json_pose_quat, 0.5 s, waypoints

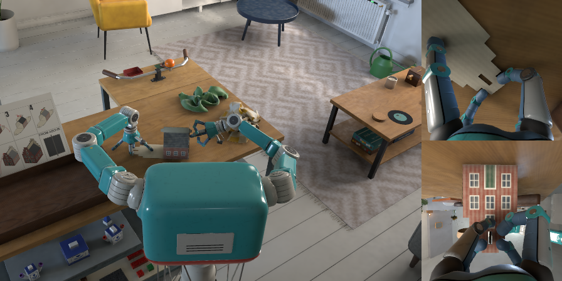R 544 12 107, 4 91 -42, -70 32 64, 6, tips 0 0 123, 19 0 91, 0 20 91, -20 0 91. L 562 295 1, 0 -2 -100, -100 5 0, 27, tips 0 21 111, 91 0 113, 0 -19 111, -93 0 111. Base. Camera -973 120 1348, 76 -10 -64, -8 -100 6
{"right": {"position": [0.544, 0.012, 0.107], "rotation": [0.217, -0.308, 0.783, 0.495], "gripper": 0.006, "thumb": [0.000, 0.000, 0.123], "index": [0.019, 0.000, 0.091], "middle": [0.000, 0.020, 0.091], "ring": [-0.020, 0.000, 0.091]}, "left": {"position": [0.562, 0.295, 0.001], "rotation": [0.007, 0.688, -0.726, 0.008], "gripper": 0.027, "thumb": [0.000, 0.021, 0.111], "index": [0.091, 0.000, 0.113], "middle": [0.000, -0.019, 0.111], "ring": [-0.093, 0.000, 0.111]}, "base": [0.000, 0.000, 0.000]}

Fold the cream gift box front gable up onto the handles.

{"right": {"position": [0.544, 0.013, 0.107], "index": [0.020, 0.000, 0.091], "middle": [0.000, 0.019, 0.091]}, "left": {"position": [0.562, 0.287, 0.045], "rotation": [0.091, 0.683, -0.720, 0.090], "gripper": 0.012, "thumb": [0.000, 0.014, 0.108], "index": [0.084, 0.000, 0.117], "middle": [0.000, -0.010, 0.106], "ring": [-0.089, 0.000, 0.114]}}
